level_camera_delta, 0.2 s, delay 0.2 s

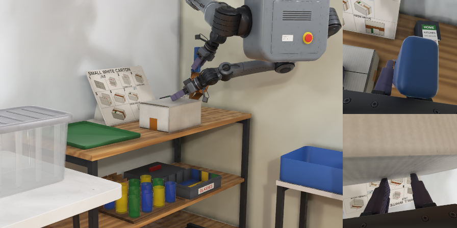R 22 406 2602, -83 52 18, -21 0 -98, 41. L 134 269 2767, -49 78 39, 62 0 79, 26. Base. Camera 551, 0 19 98, 100 -1 0

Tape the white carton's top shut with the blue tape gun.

R501515500500500499500 L489509482499500500474 B500500500
